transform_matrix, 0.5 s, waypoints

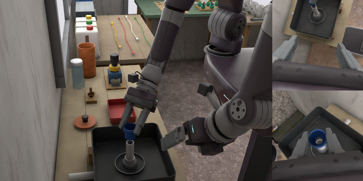R 442 54 183, 47 60 -65, 79 -62 0, 40. L 338 240 267, 31 -53 -79, -95 -12 -29, 94. Base. Camera 548 732 729, -15 -84 -51, -99 16 2
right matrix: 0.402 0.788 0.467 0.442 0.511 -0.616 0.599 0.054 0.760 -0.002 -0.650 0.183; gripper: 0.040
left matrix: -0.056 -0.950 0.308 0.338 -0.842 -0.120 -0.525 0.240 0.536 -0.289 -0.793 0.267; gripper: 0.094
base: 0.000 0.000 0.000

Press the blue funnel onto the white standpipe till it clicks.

right matrix: 0.402 0.788 0.467 0.442 0.511 -0.616 0.599 0.058 0.760 -0.002 -0.650 0.170; gripper: 0.001
left matrix: -0.057 -0.950 0.309 0.338 -0.843 -0.120 -0.524 0.240 0.535 -0.290 -0.794 0.267
